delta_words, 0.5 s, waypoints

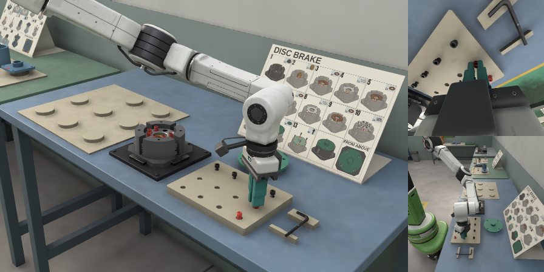R 137 603 928, 0 100 0, 28 0 -96, 10. Base. Camera 641, 1 43 90, 100 -3 0

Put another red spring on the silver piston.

R left 17 up 64 away 24 tipaway 0 close 10 B500500500
